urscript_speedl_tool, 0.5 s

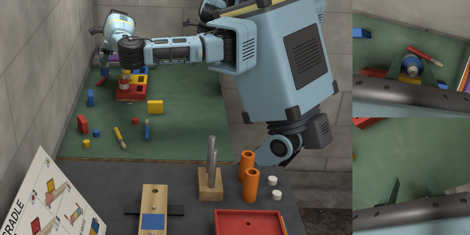R 101 756 1776, -26 97 4, 15 0 99, 54. L -282 794 1790, -31 95 -1, 0 1 100, 36. Base. Camera 898, 2 50 86, 100 -3 0

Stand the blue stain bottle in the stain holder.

speedl(in_tool([0.000, 0.000, 0.000, 0.00, 0.00, 0.00]), a=5) # right
rq_move(129) # right
speedl(in_tool([-0.052, 0.128, -0.023, -0.01, 0.00, -0.01]), a=5) # left
rq_move(184) # left
set_base([0.000, 0.000, 0.000])
